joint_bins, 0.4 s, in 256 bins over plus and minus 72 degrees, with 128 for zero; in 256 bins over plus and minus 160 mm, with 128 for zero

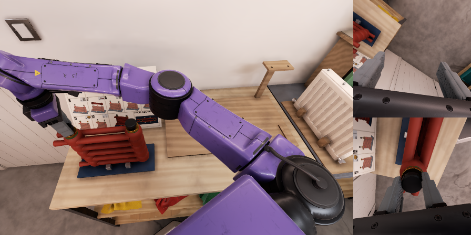R joints 96 -8 96 50 50 121 110, 551 91 272, 1 -1 -100, -100 5 -1, 35. L joints 169 2 -19 87 33 -100 12, 469 373 460, 0 0 -100, 0 100 0, 94. Torso joints 837. Base. Head -33 52. Camera 114 -40 696, 52 -34 -78, -54 -84 0

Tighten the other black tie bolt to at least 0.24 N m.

128 128 129 129 127 129 134 70 128 128 128 128 128 128 128 255 128 128 128 128 128 128
